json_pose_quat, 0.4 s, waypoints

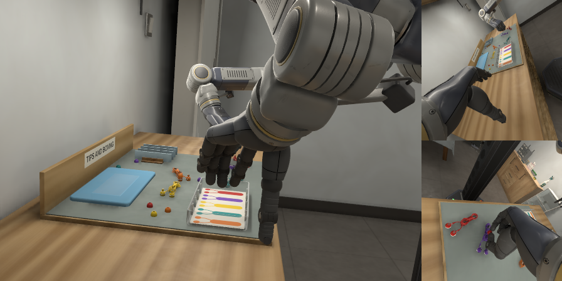R 416 -247 44, -2 3 -100, -75 66 4, 0, tips 17 35 106, 19 55 108, 6 43 71, -10 40 63, -22 40 57. L 349 393 145, 8 -18 -98, -40 89 -20, 96, tips 15 12 123, 21 -106 124, 4 -106 125, -13 -107 122, -28 -104 102. Base. Camera 352 852 313, 10 -97 -21, -99 -11 8
{"right": {"position": [0.416, -0.247, 0.044], "rotation": [0.005, 0.413, -0.910, -0.019], "gripper": 0.000, "thumb": [0.017, 0.035, 0.106], "index": [0.019, 0.055, 0.108], "middle": [0.006, 0.043, 0.071], "ring": [-0.010, 0.040, 0.063], "little": [-0.022, 0.040, 0.057]}, "left": {"position": [0.349, 0.393, 0.145], "rotation": [0.021, -0.208, 0.973, -0.099], "gripper": 0.096, "thumb": [0.015, 0.012, 0.123], "index": [0.021, -0.106, 0.124], "middle": [0.004, -0.106, 0.125], "ring": [-0.013, -0.107, 0.122], "little": [-0.028, -0.104, 0.102]}, "base": [0.000, 0.000, 0.000]}

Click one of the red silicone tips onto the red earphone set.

{"right": {"position": [0.403, -0.315, 0.041], "rotation": [0.006, 0.427, -0.904, -0.017], "thumb": [0.018, 0.036, 0.105], "index": [0.019, 0.054, 0.107], "ring": [-0.010, 0.041, 0.063], "little": [-0.021, 0.040, 0.058]}, "left": {"position": [0.349, 0.393, 0.146]}}
